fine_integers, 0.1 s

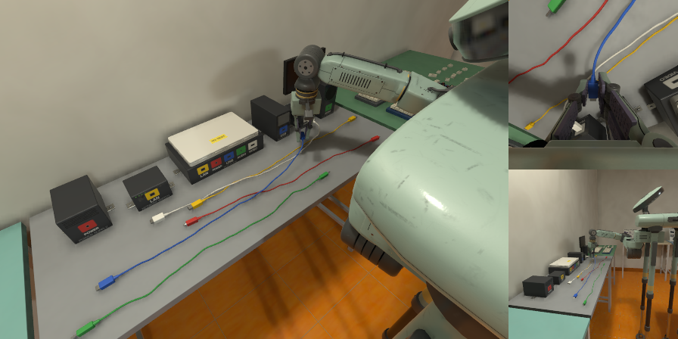R 635 -212 88, 6 -5 -100, 62 78 0, 16. Base. Camera 136 326 591, 62 -41 -67, -60 -80 -6
63506,-21156,8787,10108,28987,-436,1597,0,0,0

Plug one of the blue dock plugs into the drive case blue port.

65035,-21627,8725,7660,29674,-300,12,-6,1,0
